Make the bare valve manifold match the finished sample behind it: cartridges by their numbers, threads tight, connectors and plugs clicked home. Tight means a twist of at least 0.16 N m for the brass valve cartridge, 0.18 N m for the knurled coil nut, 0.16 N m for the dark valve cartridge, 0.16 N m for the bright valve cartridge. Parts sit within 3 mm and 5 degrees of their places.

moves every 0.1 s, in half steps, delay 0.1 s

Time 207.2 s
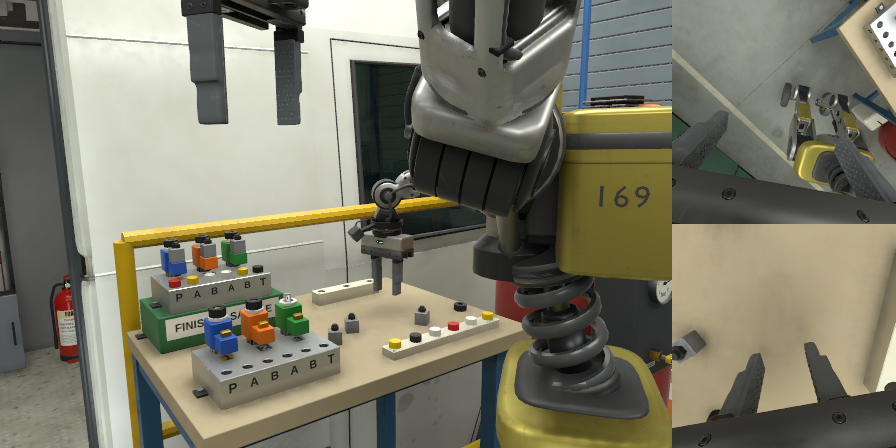C510 R523592529500600500426500568042e589510524 L482503357500600500536500593110e514460294

B489500479
R503500500 B479501461
L504498501 B472501448
R506500499 B471501445
B475501453
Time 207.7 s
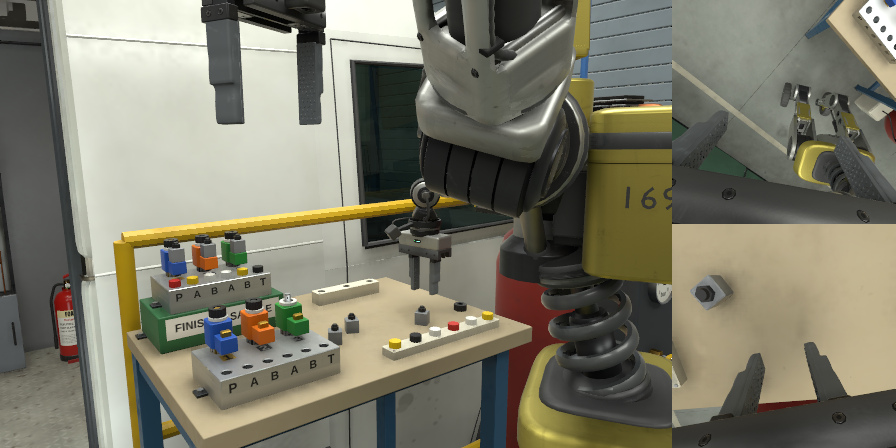C510 R552592529500600500437500578042e617510514 L487502364500600500549500587110e509460297

B483501469
hold
R494500501
R494500501 L497502500
hold
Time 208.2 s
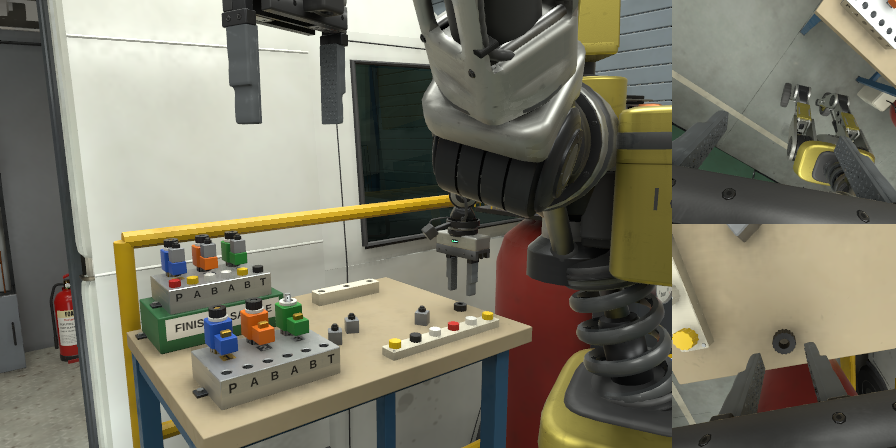C510 R563593527500600500441500581042e627510509 L489503367500600500554500584110e508460298

hold
hold
hold
R500516500
R501532498
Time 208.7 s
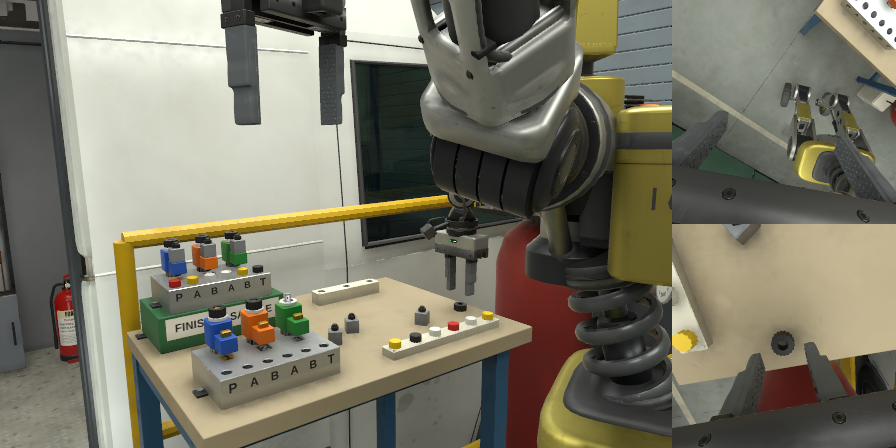C510 R563594527500600500441500581042e627510509 L489503366500600500554500584110e508460298

R501540498
R501538498
R500526500
R500514500
hold
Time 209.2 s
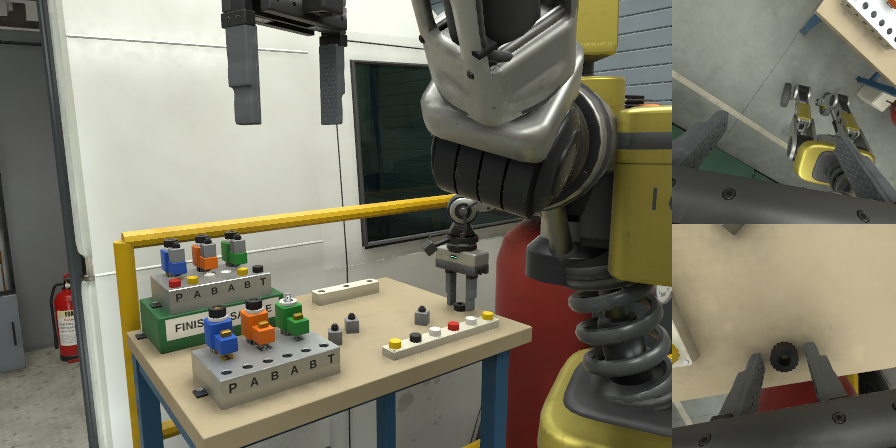C510 R563602527500600500441500581042e624511510 L489503366500600500554500584110e508460298

R500502500
R500500500500500500460
R500500500500500500460
R500500500500500500473
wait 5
R500488500
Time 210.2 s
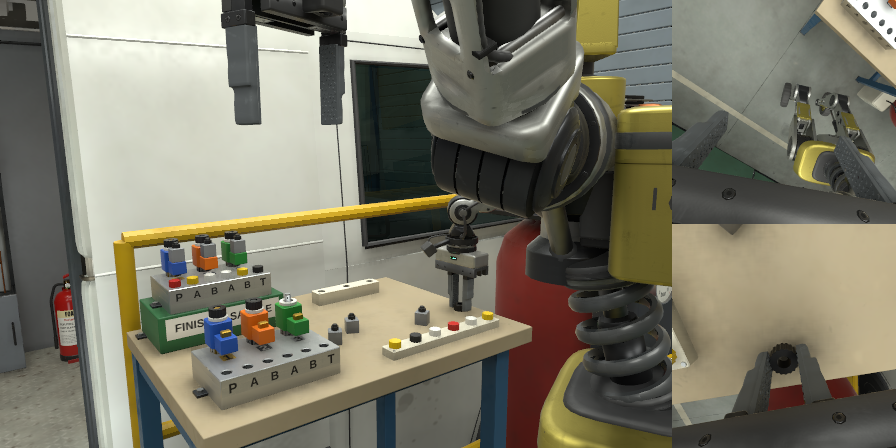C510 R563602527500600500441500581027e624511510 L489503366500600500554500584110e508460298

R497472498500498500500
R482444488500486500500
R460420473500468500500
R431408455498446499500
R406404438498428499500
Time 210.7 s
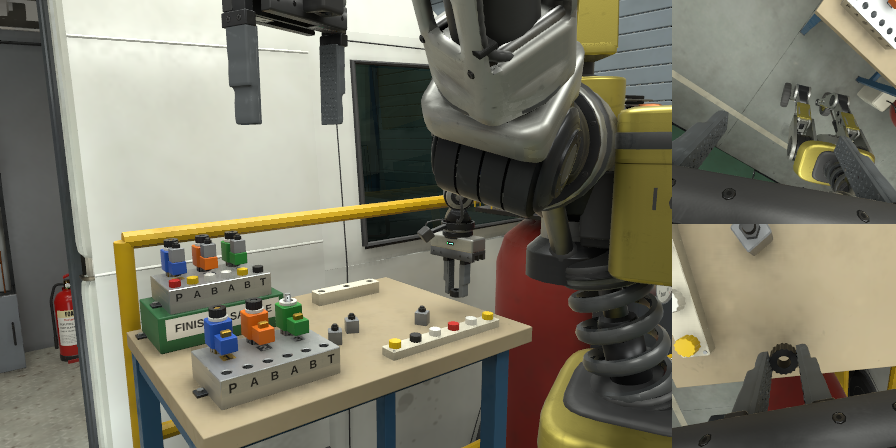C510 R557588523499600500429499570027e623510511 L489503366500600500554500584110e508460298

R392410430500418500500
R391422428500416500500e399488534
R392450430500414500500e385486529
R392478430500416500500e378494518
R392496430500416500500e376500508
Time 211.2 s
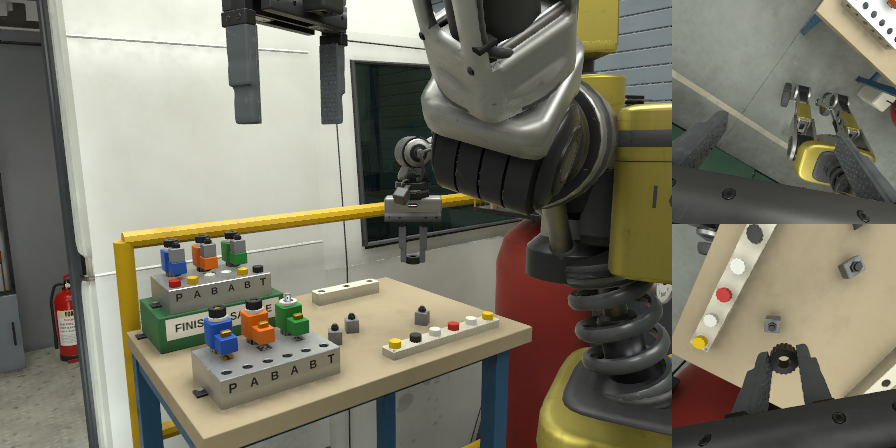C510 R529569504500600500400500500027e596508518 L489503366500600500554500584110e508460298

R391500428500416500500e373498496
R391500428499416502500e374498484
R391500428499416502500
R394500428499414502500
R394500428499414502500
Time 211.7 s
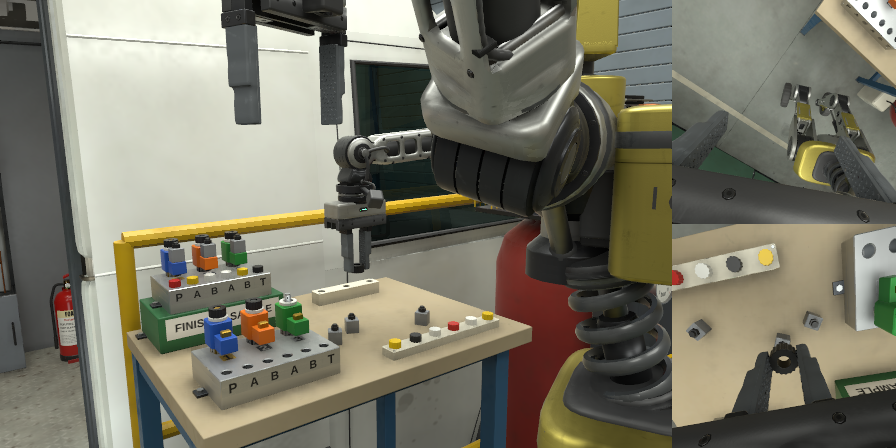C510 R499569485501600500429500429027e562508513 L489503366500600500554500584110e508460298

R394500431502418501500
R400500436502424501500
R428500453499442502500
R458500472499466502500
R482500491500486503500
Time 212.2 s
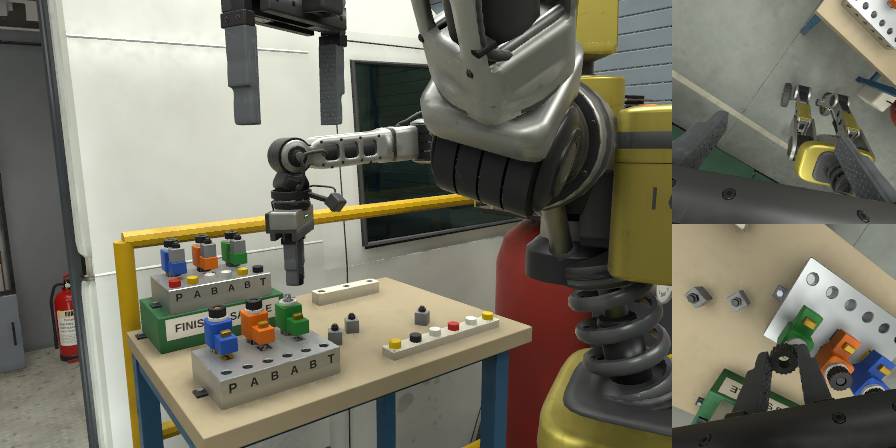C510 R476569468501600500487500401027e540509499 L489503366500600500554500584110e508460298

hold
hold
R502500501500500500500
R500502500
R500510500500496500500
R500518500500494500500
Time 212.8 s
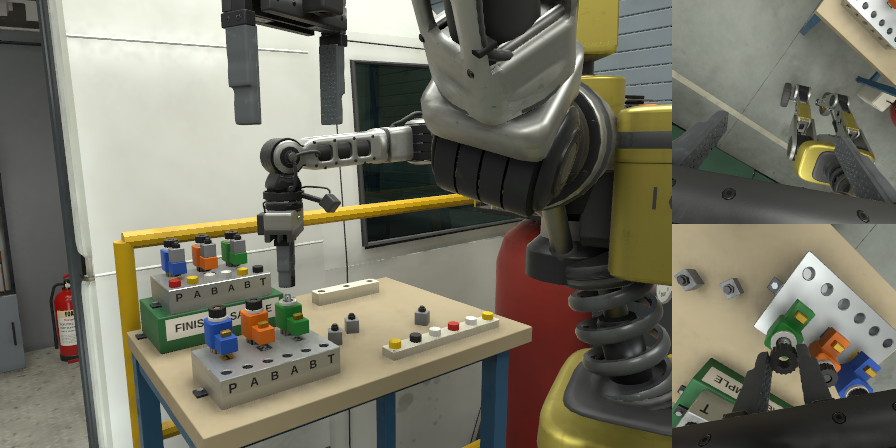C510 R474569468500600500491500400027e540510498 L489503366500600500554500584110e508460298

R502522501500494500500
R500522500500496500500
R500516500
R500512500500506500500
R500506500500546500500
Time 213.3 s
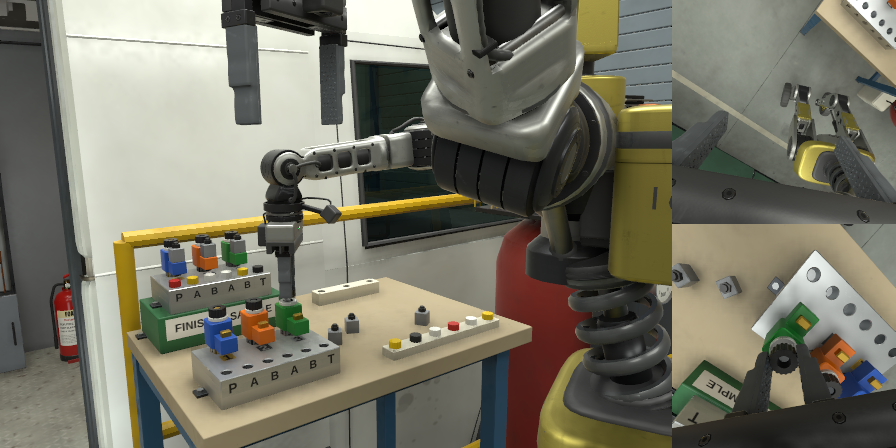C510 R474574468500600500494500400027e539512498 L489503366500600500554500584110e508460298

R500502500500590500500
R500502500500612500500
R500502500500618500500
R500502500500616500500e500498500
R500502500500616500500
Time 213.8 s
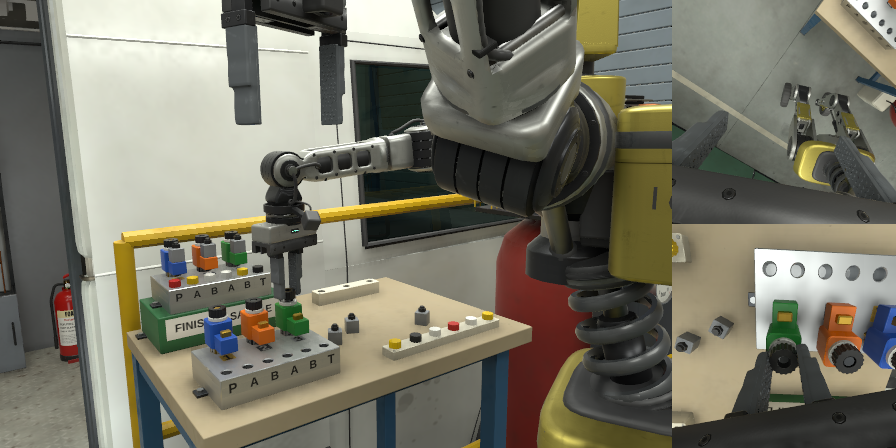C510 R474574468500600500420500440027e539512498 L489503366500600500554500584110e508460298

R500502500500616500500
R500502500500616500500
R500502500500616500500
R500502500500616500500
R500502500500616500500
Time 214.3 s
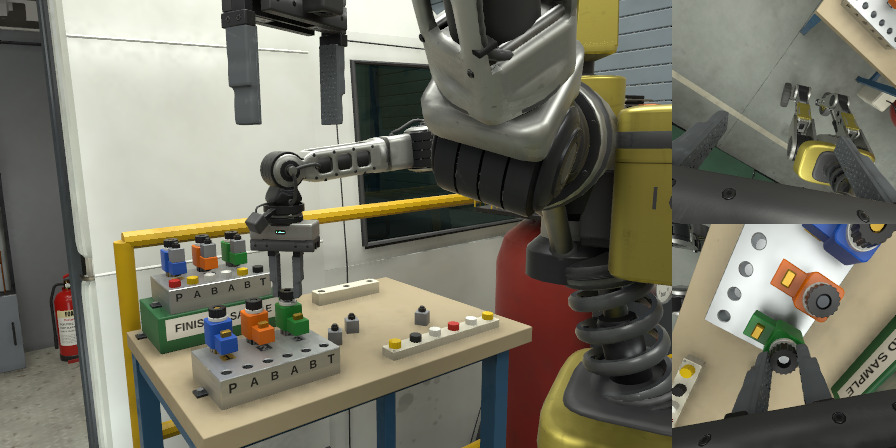C510 R474574468500600500409500541027e539513498 L489503366500600500554500584110e508460298

R500502500500616500500
R500502500500616500500e500498500
R500502500500616500500
R500502500500616500500
R500502500500618500500
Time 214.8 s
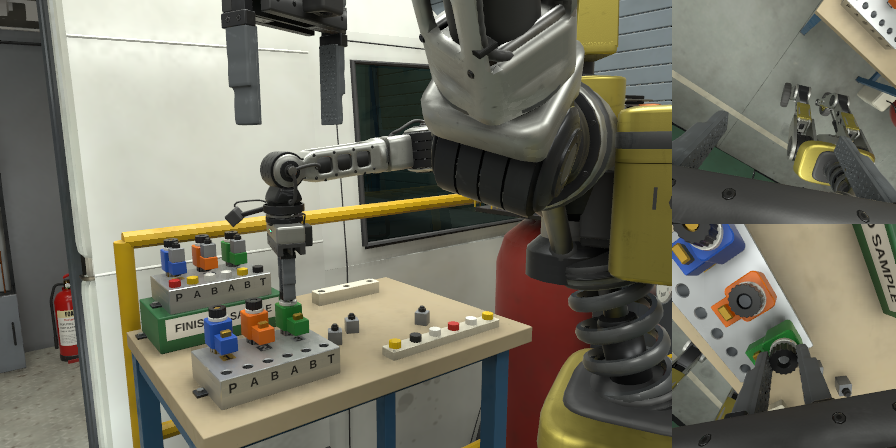C510 R474574468500600500493500600027e539513498 L489503366500600500554500584110e508460298

R500502500500618500500
R500502500500616500500
R500502500500616500500
R500502500500616500500
R500502500500616500500
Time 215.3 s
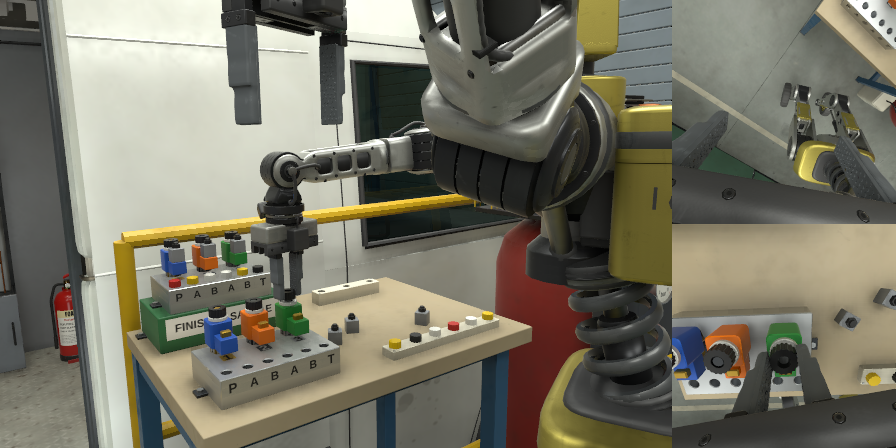C510 R474574468500600500590500544027e539514498 L489503366500600500554500584110e508460298

R500502500500616500500
R500502500500616500500e502496501
R499502502500608500500
R499502502500568500500
R500502500500526500500
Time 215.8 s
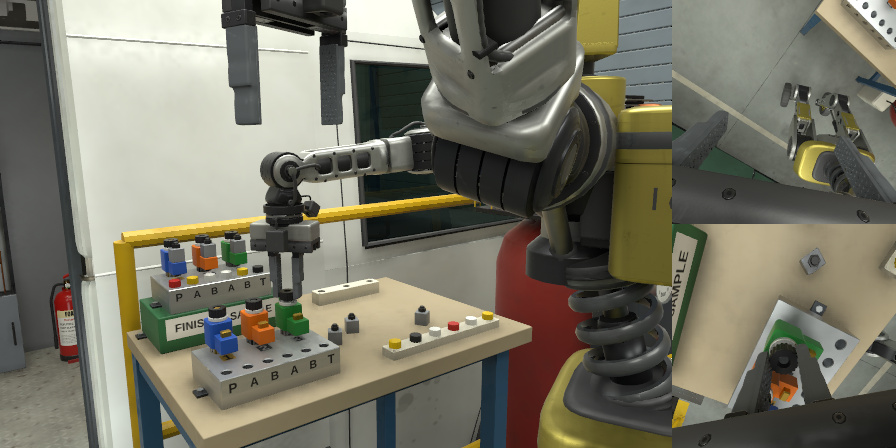C510 R474574468500600500590500457027e539514498 L489503366500600500554500584110e508460298

hold
hold
R500502500500498500510
R499500502500490500500
R499500502500452500500
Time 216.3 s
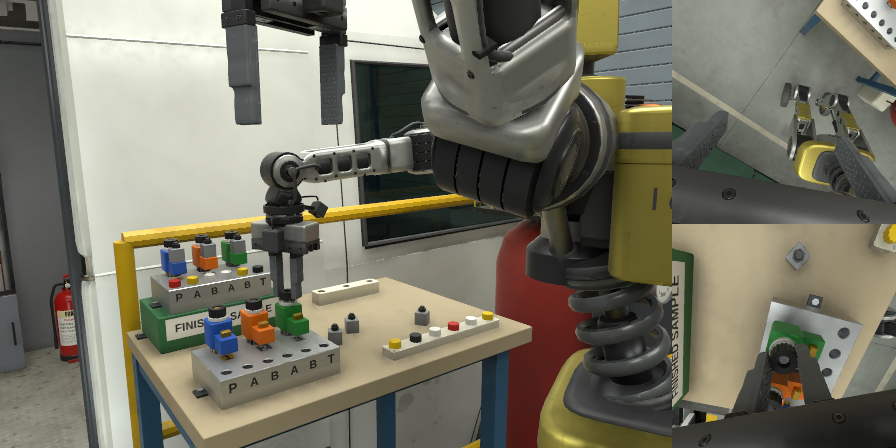C510 R474575468500600500588500453037e539514498 L489503366500600500554500584110e508460298

R500498500500410500500
R500498500500390500500
R500500500500386500500
R500500500500386500500
R500500500500386500500
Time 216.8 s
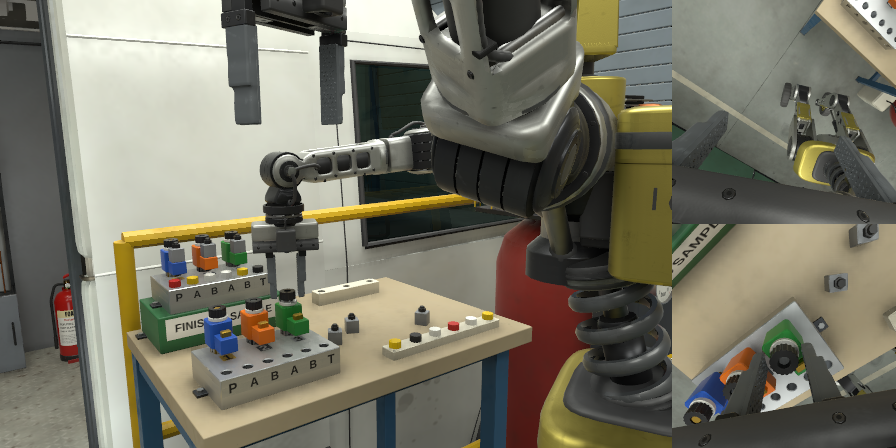C510 R474575468500600500593500536037e539513498 L489503366500600500554500584110e508460298

R500498500500384500500
R500500500499384502500
R500500500499386502500
R500500500500386500500
R500500500500386500500
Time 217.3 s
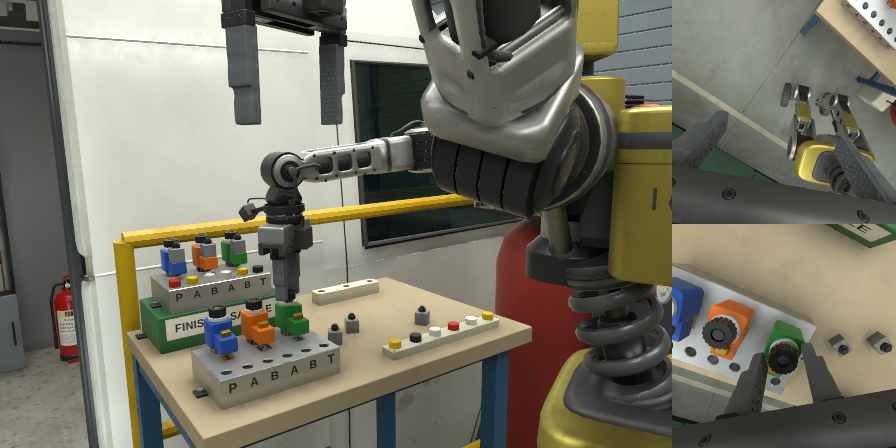C510 R474574468500600500514500599037e540513498 L489503366500600500554500584110e508460298

R500500500500386500500
R500500500500386500500
R500500500500386500500
R500500500500386500500
R500500500500386500500
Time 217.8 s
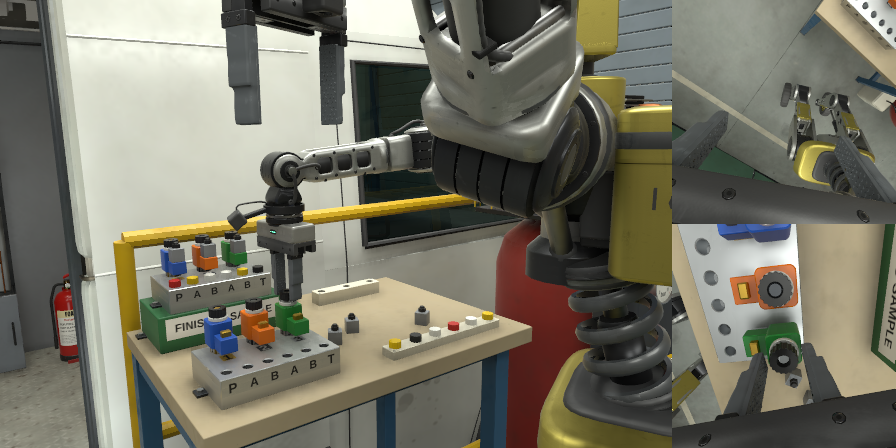C510 R474574468500600500420500560037e539513498 L489503366500600500554500584110e508460298

R500500500500386500500
R500500500500386500500
R500500500500386500500
R500500500500384500500
R500500500500384500500
